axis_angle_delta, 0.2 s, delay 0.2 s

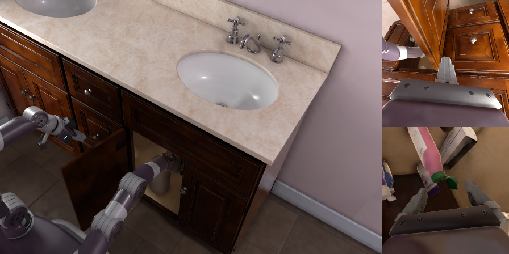R 758 -242 233, 69 -45 -57, 68 67 28, 94. L 394 117 542, 54 -23 -81, 38 92 -1, 0. Camera -163 -663 1612, 60 32 -74, 55 -83 8

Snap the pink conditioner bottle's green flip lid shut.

right position: 3.2 -2.3 -1.2; rotation: -0.72 0.23 0.66 6.5; gripper: 9.4
left position: 0.0 0.0 0.0
